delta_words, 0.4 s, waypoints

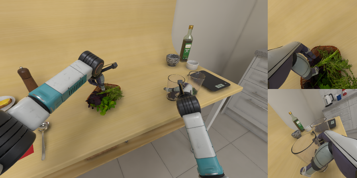R 218 389 549, -40 37 84, 90 0 43, 93, tips 15 -8 122, 21 102 120, 4 103 123, -12 103 120, -28 100 99. L -168 389 543, 12 99 6, 44 0 -90, 27, tips 15 -27 122, 24 -68 123, 6 -69 123, -9 -32 79, -18 -32 70. Camera 470, 0 59 80, 100 0 0

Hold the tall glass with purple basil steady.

R left 1 away 1 tipaway 0 close 10t500507500i500497501m500492500r500493500l500495502 L left 1 open 1t500500500i500500500m500500500r500500500l501500500
